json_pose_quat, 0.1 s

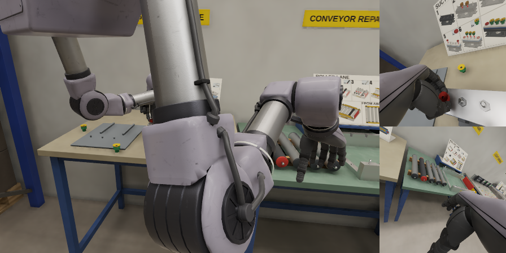R 401 -340 167, 0 0 -100, 100 0 0, 96, tips 15 -12 123, 26 105 124, 5 106 125, -16 106 122, -40 102 103. L 457 390 104, -1 -1 -100, -25 -97 1, 19, tips 16 -29 124, 22 -62 125, 5 -63 125, -11 -40 59, -27 -38 54. Base. Camera -161 -480 444, 67 66 -33, 71 -70 2
{"right": {"position": [0.401, -0.340, 0.167], "rotation": [0.001, -0.705, -0.709, -0.002], "gripper": 0.096, "thumb": [0.015, -0.012, 0.123], "index": [0.026, 0.105, 0.124], "middle": [0.005, 0.106, 0.125], "ring": [-0.016, 0.106, 0.122], "little": [-0.040, 0.102, 0.103]}, "left": {"position": [0.457, 0.390, 0.104], "rotation": [0.003, 0.992, -0.126, -0.002], "gripper": 0.019, "thumb": [0.016, -0.029, 0.124], "index": [0.022, -0.062, 0.125], "middle": [0.005, -0.063, 0.125], "ring": [-0.011, -0.040, 0.059], "little": [-0.027, -0.038, 0.054]}, "base": [0.000, 0.000, 0.000]}

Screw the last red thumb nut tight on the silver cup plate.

{"right": {"position": [0.400, -0.340, 0.167]}, "left": {"position": [0.455, 0.391, 0.104], "rotation": [0.003, 0.929, -0.370, 0.001], "gripper": 0.004, "thumb": [0.016, -0.048, 0.118], "index": [0.021, -0.051, 0.121], "middle": [0.005, -0.054, 0.121], "ring": [-0.011, -0.041, 0.058], "little": [-0.027, -0.039, 0.053]}}
